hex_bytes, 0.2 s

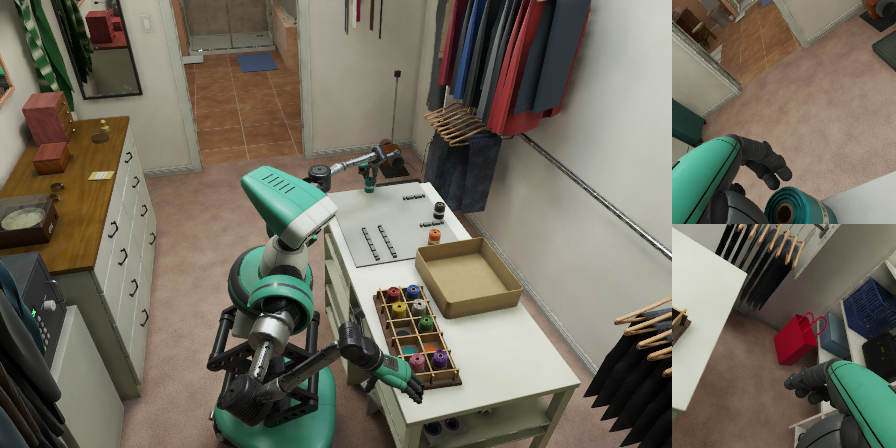R 137 1009 682, 0 100 0, 100 0 -2, 96, tips 15 -12 123, 21 106 124, 4 106 125, -13 107 122, -28 104 102. L 166 1218 1985, 0 100 0, 41 0 -91, 60, tips 15 -9 124, 24 -84 125, 7 -84 125, -10 -40 66, -21 -39 59. Base. Camera 1293, 0 60 80, 100 0 0

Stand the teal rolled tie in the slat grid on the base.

8008008008008008000008008008008008008008008008008008008008008008008017FC81780080080061C800800800800800800800800800800800800800800800800800800
